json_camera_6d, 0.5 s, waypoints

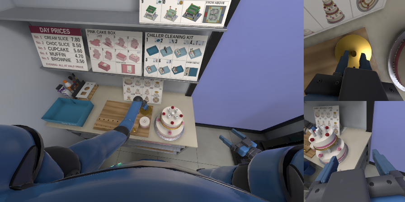R 483 213 644, -36 -45 82, 92 -33 23, 94. L -64 68 1015, 21 33 92, 79 51 -36, 31. Base. Camera 940, 0 -58 -82
{"right": {"position": [0.483, 0.213, 0.644], "rotation": [-0.165, -0.830, -0.533, 0.918, -0.327, 0.225], "gripper": 0.094}, "left": {"position": [-0.064, 0.068, 1.015], "rotation": [0.583, -0.799, 0.150, 0.786, 0.506, -0.357], "gripper": 0.031}, "base": [0.000, 0.000, 0.000]}

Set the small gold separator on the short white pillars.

{"right": {"position": [0.483, 0.214, 0.644], "rotation": [-0.165, -0.830, -0.533, 0.918, -0.327, 0.225], "gripper": 0.094}, "left": {"position": [-0.063, 0.087, 1.041], "rotation": [0.583, -0.799, 0.151, 0.786, 0.506, -0.356], "gripper": 0.031}, "base": [0.000, 0.000, 0.000]}
